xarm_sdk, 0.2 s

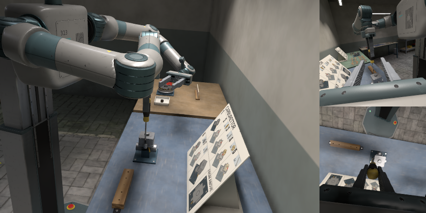R 426 42 254, 0 0 -100, -23 97 0, 33. L 449 262 286, -17 -99 -3, -99 17 1, 56. Base. Camera 743 -910 660, -25 90 -37, 96 29 6
right.set_servo_cartesian([426.1, 42.1, 254.0, 180.0, 0.2, -166.8])
right.set_gripper_position(218)
left.set_servo_cartesian([449.5, 262.3, 286.2, 170.2, -88.2, -89.9])
left.set_gripper_position(373)
base.move(0.0, 0.0, 0.0)

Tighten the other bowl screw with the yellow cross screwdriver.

right.set_servo_cartesian([427.3, 40.2, 254.6, 180.0, 0.1, -132.4])
right.set_gripper_position(0)
left.set_servo_cartesian([449.8, 262.4, 286.0, 170.1, -88.2, -89.7])
base.move(0.0, 0.1, 0.0)
